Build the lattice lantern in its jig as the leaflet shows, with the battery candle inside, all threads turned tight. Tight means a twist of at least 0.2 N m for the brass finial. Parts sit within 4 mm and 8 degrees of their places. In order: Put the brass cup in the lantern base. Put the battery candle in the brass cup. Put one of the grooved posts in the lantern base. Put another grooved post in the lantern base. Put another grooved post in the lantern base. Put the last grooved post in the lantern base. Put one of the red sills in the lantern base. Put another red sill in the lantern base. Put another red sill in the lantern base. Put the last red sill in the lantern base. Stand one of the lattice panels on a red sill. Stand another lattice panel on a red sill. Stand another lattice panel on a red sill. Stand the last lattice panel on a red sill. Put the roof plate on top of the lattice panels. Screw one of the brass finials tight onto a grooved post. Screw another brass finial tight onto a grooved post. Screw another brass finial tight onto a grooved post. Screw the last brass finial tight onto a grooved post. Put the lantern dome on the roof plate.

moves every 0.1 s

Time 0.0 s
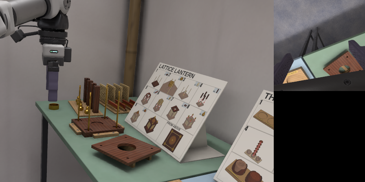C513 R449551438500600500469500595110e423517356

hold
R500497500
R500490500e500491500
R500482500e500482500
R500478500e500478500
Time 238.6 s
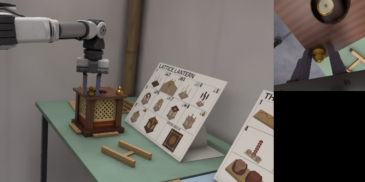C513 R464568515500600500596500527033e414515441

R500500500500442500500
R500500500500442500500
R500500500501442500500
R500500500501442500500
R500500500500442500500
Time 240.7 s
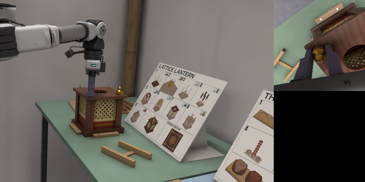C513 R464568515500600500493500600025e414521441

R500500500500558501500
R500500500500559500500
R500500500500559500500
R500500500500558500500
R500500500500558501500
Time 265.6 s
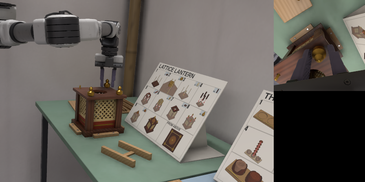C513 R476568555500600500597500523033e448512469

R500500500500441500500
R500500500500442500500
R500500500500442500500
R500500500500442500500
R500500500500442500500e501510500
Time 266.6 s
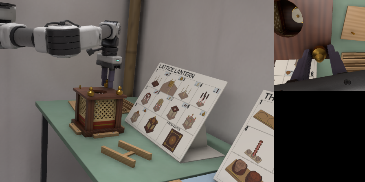C513 R476568555500600500429500571033e449519470

R500500500500488500500
hold
hold
R500500500500500500487
hold
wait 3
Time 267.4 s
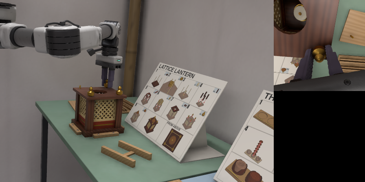C513 R476568555500600500426500567025e449519470

hold
R500500500500513500494
R500500500500536500500
R500500500500553500500
R500500500500558500500e500496501
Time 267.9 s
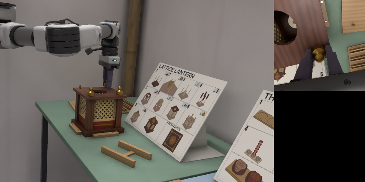C513 R476568555500600500464500593025e449517469

R500500500500558500500
R500500500500558501500
R500500500500559501500
R500500500499559500500
R500500500499558500500e500495500
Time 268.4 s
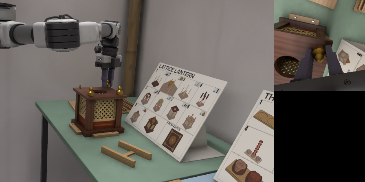C513 R476568555500600500567500574025e448514469

R500500500500558500500
R500500500500559500500
R500500500500559500500
R500500500500558500500
R500500500500558501500
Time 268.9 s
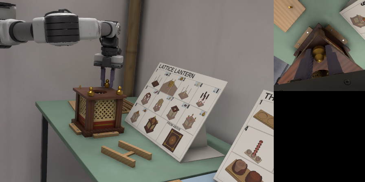C513 R476568555500600500597500474025e448510469

R500500500500559501500
R500500500500559500500
R500500500499558500500
R500500500500558501500e500493503
R500500500500559500500
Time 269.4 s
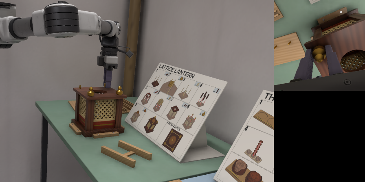C513 R476568555500600500521500402025e447505470

R501500500500559500500
R500500500500558500500
R500500500499558500500
R500500500500559500500
R500500499500559500500e498489503
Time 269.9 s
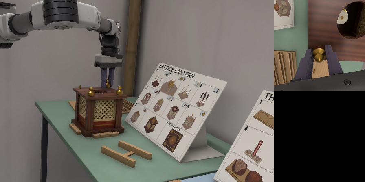C513 R476568555501600501422501437025e446498471

R500500499499545501500
R500500499500522501500
hold
hold
R500500499499499500510
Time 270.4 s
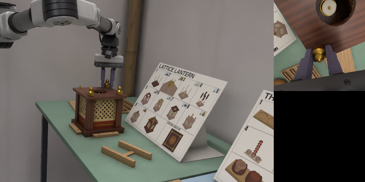C513 R476568555500600501404500474025e445496471

R500500499499499500508
R500500499500498500500
R500500499500494500500
R500500499500474500500
R500500500500453500500
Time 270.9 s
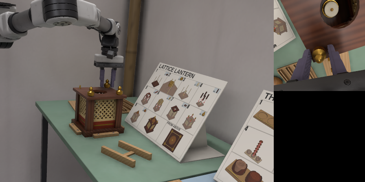C513 R476568555500600500410500457033e446497471

R500500501500444500500
R500500501500442500500
R500500500500442500500e503515498
R500500500500442500500
R500500500500441500500
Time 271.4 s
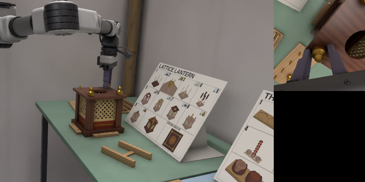C513 R476568555500600500495500400033e447504470

R500500500500441500500
R500501500501442500500
R501500500501442500500
R500500500500442500500
R500500500500442499500e502511501
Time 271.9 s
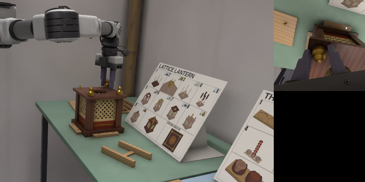C513 R476568555500600500580500441033e448509470

R500500500501442500500
R500500500500442500500
R500500500500441500500
R500500501500441500500
R500500500500442500500
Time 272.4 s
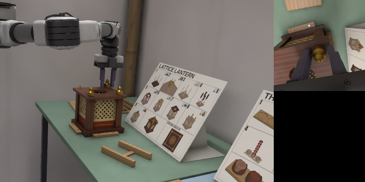C513 R476568555500600500584500554033e448513469

R500500500500442500500
R500500500500442500500e501510500
R500500500500442500500
R500500500500442500500
R500500500500442500500
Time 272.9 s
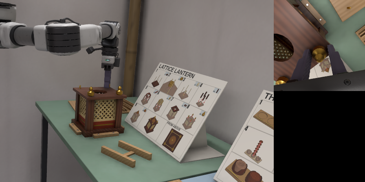C513 R476568555500600500491500600033e449517470

R500500500500441500500
R500500500500445500500
R500500500500466500500
R500500500500488500500
hold
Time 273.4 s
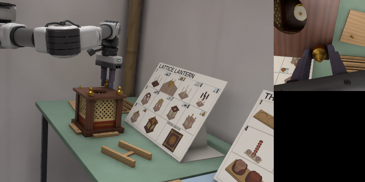C513 R476568555500600500425500567033e449519470

hold
R500500500500501500487
hold
R500500500500500500500
hold
hold
